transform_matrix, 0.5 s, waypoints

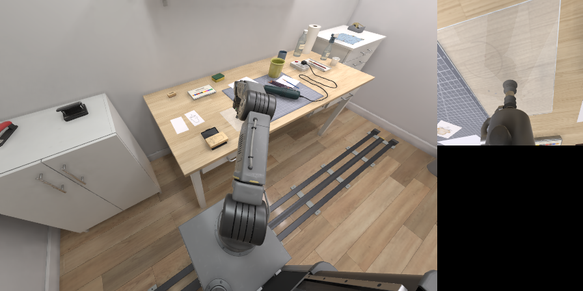R 561 -367 800, 0 0 -100, 0 100 0, 0. Base. Camera 4 114 1440, 53 -33 -79, -52 -85 0
matrix: -1.000 0.000 0.000 0.561 0.000 1.000 -0.003 -0.367 0.000 -0.003 -1.000 0.800; gripper: 0.000
base: 0.000 0.000 0.000

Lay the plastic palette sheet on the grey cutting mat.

matrix: -1.000 0.001 0.000 0.561 0.001 1.000 0.000 -0.368 0.000 0.000 -1.000 0.799
base: 0.000 -0.109 0.001
